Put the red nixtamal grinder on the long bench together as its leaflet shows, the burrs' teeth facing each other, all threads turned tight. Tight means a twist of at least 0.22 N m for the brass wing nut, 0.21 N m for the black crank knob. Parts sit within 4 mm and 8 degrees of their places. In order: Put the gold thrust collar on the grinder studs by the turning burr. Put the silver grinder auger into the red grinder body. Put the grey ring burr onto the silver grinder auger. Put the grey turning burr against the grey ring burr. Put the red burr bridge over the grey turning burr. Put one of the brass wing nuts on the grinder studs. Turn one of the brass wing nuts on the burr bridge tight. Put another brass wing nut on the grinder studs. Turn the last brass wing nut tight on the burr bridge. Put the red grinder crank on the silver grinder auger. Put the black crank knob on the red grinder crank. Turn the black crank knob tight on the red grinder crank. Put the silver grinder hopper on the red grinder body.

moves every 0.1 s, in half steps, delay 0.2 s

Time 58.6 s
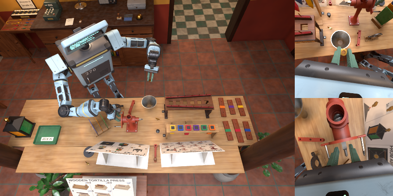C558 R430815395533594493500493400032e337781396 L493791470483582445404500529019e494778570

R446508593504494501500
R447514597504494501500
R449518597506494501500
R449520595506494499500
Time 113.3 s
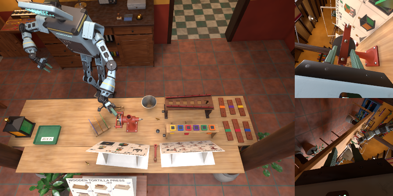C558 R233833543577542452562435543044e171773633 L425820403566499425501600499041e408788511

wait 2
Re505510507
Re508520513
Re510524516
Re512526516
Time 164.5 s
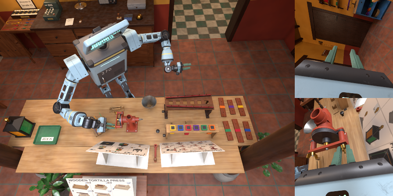C558 R421821380573566515500521402015e315796412 L588816531599498513502600501041e525770584

R502502502540500502500
R500502502536500501511
R500502500522500501500
hold
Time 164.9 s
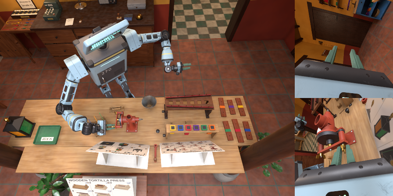C558 R421821380573559533500549413015e321798410 L588816531599498513502600501041e525770584

hold
hold
hold
R491492495
R479484491500500500492
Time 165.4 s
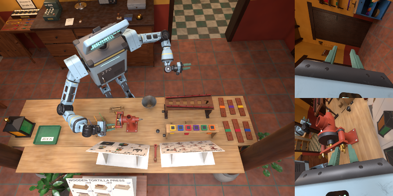C558 R421821380573557537500554416026e323799409 L588816531599498513502600501041e525770584

R470480487
R465480491500500500477
R474490510498500500500
R489502535
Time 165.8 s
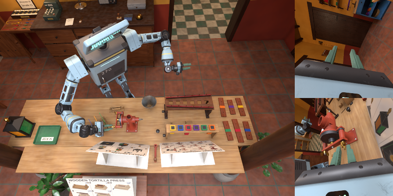C558 R416818378573557537500554416011e320797409 L588816531599498513502600501041e525770584

R502508541
R510506530
R519498511
R524488491
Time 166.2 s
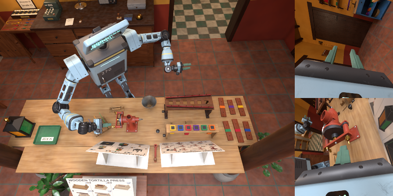C558 R414818384573558536500553415000e314796411 L588816531599498513502600501041e525770584

R516486472
R508490461
R504504458
R502520460
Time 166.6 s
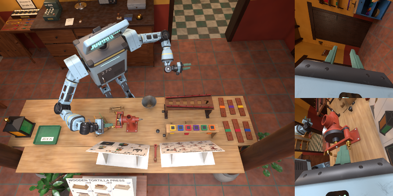C558 R418816381573558537500554416000e318796410 L588816531599498513502600501041e525770584

R501536470
R501546478
R501554490
R501560504
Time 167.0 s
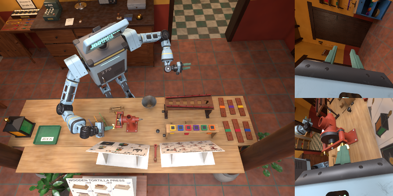C558 R418819378573556539503555417000e323797408 L588816532599498513502600500041e525770584

R506536529
R507524548
R510506552
R513488548
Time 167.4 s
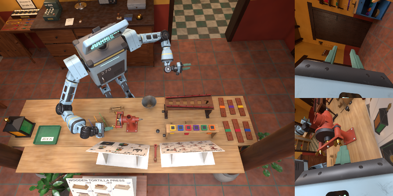C558 R417824379575556536501554416000e320799410 L588816530599498513502600501041e525771584

R514472539
R515462520
R513466492500496500500
R505480466
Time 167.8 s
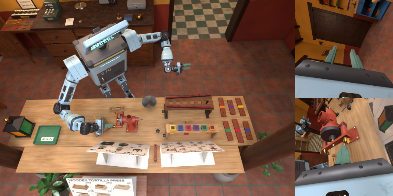C558 R417819384573558536499553415000e316797411 L588816530599498513502600501041e525771584

R499502453
R500518458
R502534474
R501544478
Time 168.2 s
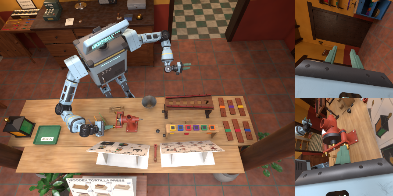C558 R419817378573557538501554416000e321796408 L588816531599498513502600501041e525770584

R502554488e504522515
R502560500
R502558516
R501554535
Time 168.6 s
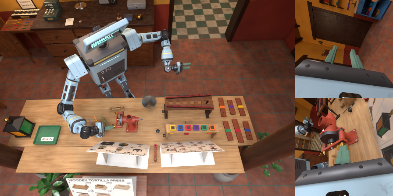C558 R419820379574555539504555416000e323798409 L588816532599498513502600500041e525770584

R507530546
R512498544
R513480536
R513468522
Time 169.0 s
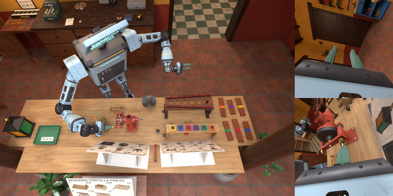C558 R417822381574557535500553415000e318799412 L588816530599498513502600501041e525771584

R515466496
R509474469
R501496456
R498516457
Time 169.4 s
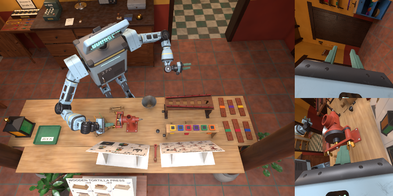C558 R419816383573558537500553415000e319797410 L589816531599498513502600501041e525770584

R501532470
R500542476
R500552486
R500560498
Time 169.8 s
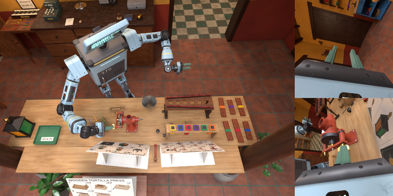C558 R419818378573557539502554416000e324797408 L588815532599498513502600500041e525770584

R502560514
R501556531
R501544545
R502530557
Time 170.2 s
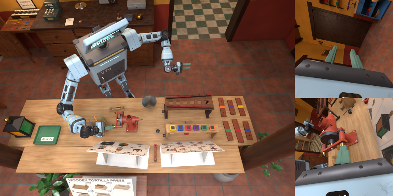C558 R419819378576554537503554416000e322798410 L588816531599498513502600501041e525771584

R502510555
R503488547
R506474529
R507466509
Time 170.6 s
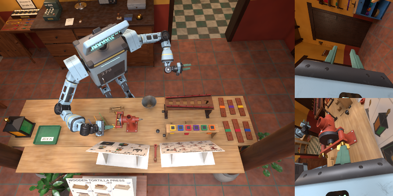C558 R419820379576557532497552415000e317798411 L588816530599498513502600502041e525771584

R504470484
R508488475
R504524472
R501544480
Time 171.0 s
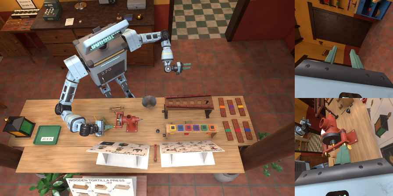C558 R419816378573558535499552415000e320796408 L588815531599497513503600501041e525770584

R498546498
R499542518
R501538535
R504516543
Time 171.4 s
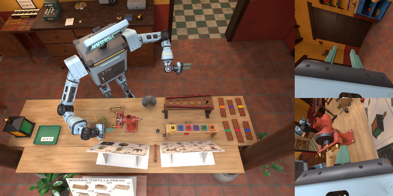C558 R419823375573557537501553415000e324798408 L588816531599498513502600501041e525770584

R502492543
R504476539
R506464529
R508454517
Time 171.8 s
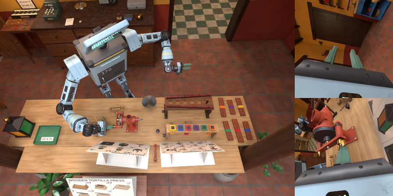C558 R420825383573558536500553415000e320800411 L588816531599498513502600501041e525770584

R509452497
R507462483
R508468475
R502496474
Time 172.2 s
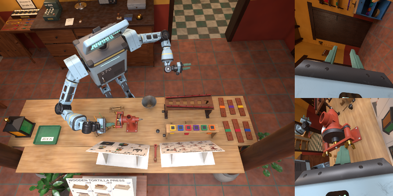C558 R421817385573558537500554416000e319797410 L588816531599498513502600501041e525770584

R502506476
R501510480
R500508488
hold
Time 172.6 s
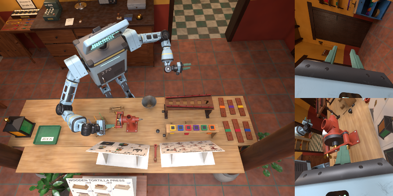C558 R421816380573557537501554416000e322796408 L588816531599498513502600501041e525770584

hold
hold
R499504492
R500506488
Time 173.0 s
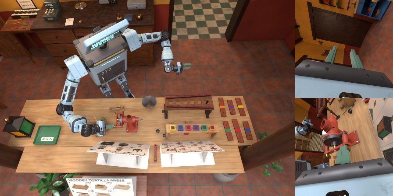C558 R421816379573557537501554416000e323796408 L588816531599498513502600501041e525770584

R500508486
R500508484
hold
hold
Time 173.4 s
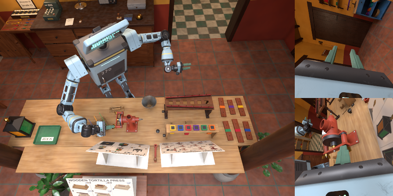C558 R421817379573557538501554416000e324797407 L588816531599498513502600501041e525770584

hold
R500506484
R499508480
R500510476
R500510474
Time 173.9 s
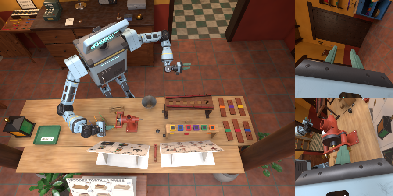C558 R421817379573557539502555416000e324797407 L588816531599498513502600501041e525770584

R500510474
hold
hold
R499504480
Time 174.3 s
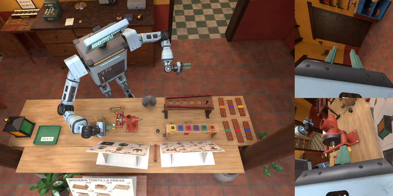C558 R421817378572556540503556417000e325797407 L588816532599498513502600501041e525770584

R498498486
R496494489
R495490493
hold
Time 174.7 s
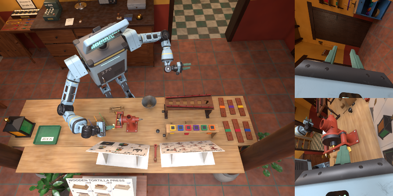C558 R421817378572557539502555417000e324797407 L588816531599498513502600501041e525771584

hold
hold
hold
hold
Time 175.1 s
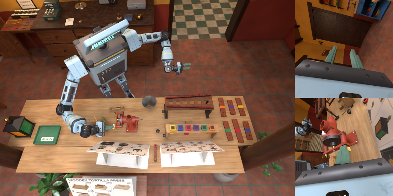C558 R421816377573558537500553415000e323796407 L588816531599498513502600501041e525770584

R500504498
R501506494
R501508492
R501508492
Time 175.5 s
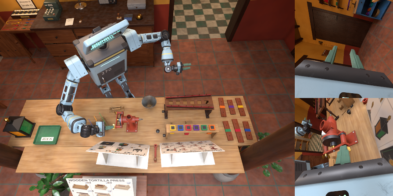C558 R420816377573558537500553415000e323796407 L588816531599498513502600501041e525770584

R501510492
R499510494
R499512494
R501512496
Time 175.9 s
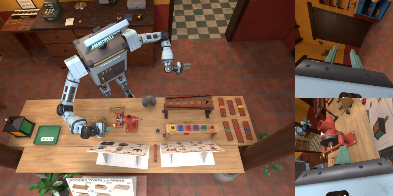C558 R421818375573558537500553415000e324796407 L588816531599498513502600501041e525770584

R500512498
R500514498
R500514500
R500514502
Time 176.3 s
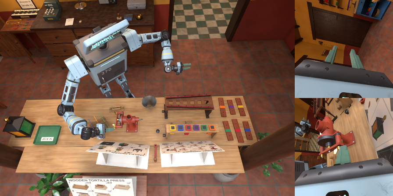C558 R421820374573558537500553415000e325797407 L588816531599498513502600501041e525770584

R498514502
R497514504
R497512504
R497510506
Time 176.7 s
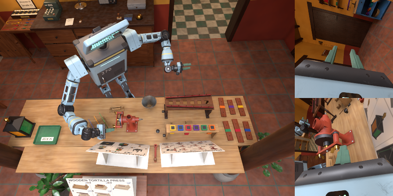C558 R420822375573558537500553415000e325798408 L588816531599498513502600501041e525770584

R497510508
R497510508e497510508
R497508508
R499506508
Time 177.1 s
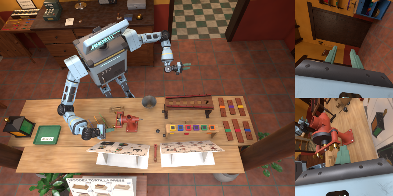C558 R420825376573558537500553415000e324798409 L588816531599498513502600501041e525770584

R500504510
R500506512
R500504512
R500502512
